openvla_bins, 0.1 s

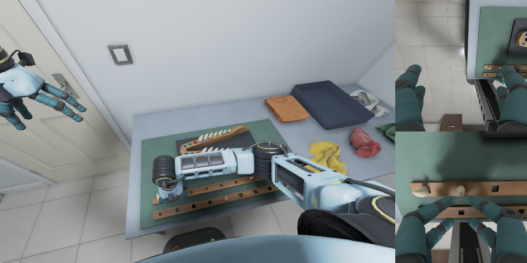R -93 259 594, 2 67 75, 98 -16 12, 24, tips 19 -20 131, 19 20 131, -19 20 131, -19 -20 131. L -380 -39 387, 0 62 79, 98 -16 13, 112, tips 19 66 131, 19 -66 131, -19 -66 131, -19 66 131. Base. Head -12 52. Camera 711, 0 -61 -79

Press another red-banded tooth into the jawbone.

128 132 133 128 128 128 41 128 126 129 128 130 129 128 130 129 128 126 129 128 128 128 128 128 128 255 128 128 128 128 128 128 128 128 128 128 128 128 128 128 128 128 128
